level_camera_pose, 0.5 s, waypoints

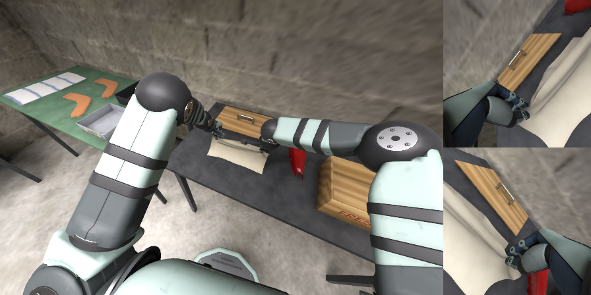R 187 522 428, 1 100 2, 41 -2 91, 0, tips 13 30 105, 21 38 104, 4 39 105, -10 38 103. L -21 522 515, 0 100 2, -40 2 -91, 0, tips 12 -28 105, 21 -40 105, 3 -41 106, -10 -38 102. Base. Camera 621, 0 76 65, 100 0 0
R547630357501600502541498591000t500500500i500500500m500500500r500500500 L495631379500600502460502409000t500500500i500500500m500500500r500500500 B500500500

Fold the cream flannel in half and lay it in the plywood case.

R550606353502600509529490595000t501516494i495491496m499497498 L496608372500600506468506406000t502482494i496509496m501506496
